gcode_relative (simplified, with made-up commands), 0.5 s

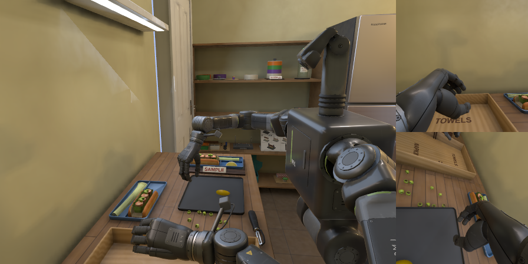R 415 -235 966, -9 -2 -100, 66 75 -7, 31, tips 15 24 125, 24 69 125, 6 70 125, -10 40 66, -21 39 59. L 488 181 1003, 58 -58 -57, -79 -22 -58, 29, tips 15 -25 125, 21 -69 126, 4 -69 125, -12 -70 121, -27 -72 109. Base. Camera 334 699 1404, 6 -96 -26, -100 -5 -2

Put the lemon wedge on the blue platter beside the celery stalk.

T1 G91 G1 X-75.3 Y-19.3 Z-4.3 A-0.6 B0.9 C18.9 S29.8
T1 M100 (thumb) -0.1 1.0 -0.1
T2 G91 G1 X-0.3 Y-0.2 Z0.2 A0.0 B0.0 C0.0 S29.4
